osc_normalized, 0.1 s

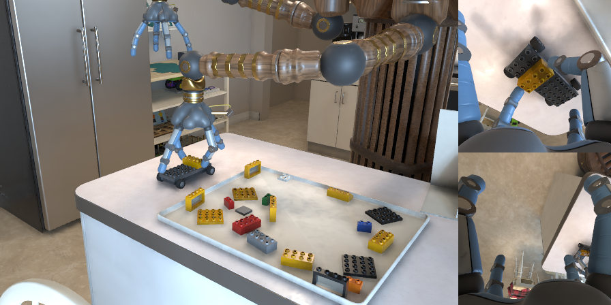R 752 -351 1233, 0 0 -100, 0 100 0, 195, tips 0 -110 179, 109 0 179, 0 109 179, -109 0 179. L 779 133 968, 2 -1 -100, -49 87 -1, 68, tips 0 44 179, 132 0 169, 0 -43 178, -128 0 171. Base. Camera 1128 1309 1439, -35 -87 -35, -93 37 1

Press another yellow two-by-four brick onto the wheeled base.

[0.000, 0.000, 0.000, 0.000, 0.000, 0.000, -1.00, 0.000, 0.000, 0.000, 0.000, 0.000, 0.000, 0.000, 0.000, 0.000, 0.000, 0.000, 0.000, 0.000, 0.000, 0.000, 0.000, 0.000, 0.000, 0.28, 0.000, 0.000, 0.000, 0.007, 0.000, -0.003, 0.000, -0.009, 0.004, -0.017, 0.000, -0.006, 0.000, 0.000, 0.000]
